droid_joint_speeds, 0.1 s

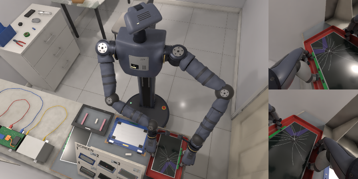R joints 50 -9 -84 62 12 -68 93, 535 170 32, 2 19 -98, 99 -13 -1, 36, tips 13 12 124, 14 83 125, 6 43 75, -10 40 66, -20 35 60. L joints 75 59 -118 82 73 -11 35, 559 346 32, -3 -20 -98, -99 13 1, 37, tips 13 -11 124, 14 -83 125, 6 -43 74, -10 -40 66, -20 -35 61. Torso joints 804. Base. Camera 805 183 1283, -50 -17 -85, -20 98 -8

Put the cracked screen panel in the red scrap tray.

[0.27, 0.15, -0.13, 0.44, 0.27, -0.28, 0.13, 0.62, 0.000, 0.000, 0.000, 0.000, 0.000, 0.000, 0.000, 0.000, 0.000, 0.000, 0.000, 0.000, 0.000, 0.000, 0.000, 0.06, 0.26, 0.28, 0.31, -0.10, -0.31, -0.04, 0.62, 0.000, 0.000, 0.000, 0.000, 0.000, 0.000, 0.000, 0.000, 0.000, 0.000, 0.000, 0.000, 0.000, 0.000, 0.000, 0.001, 0.000, 0.000, 0.00]
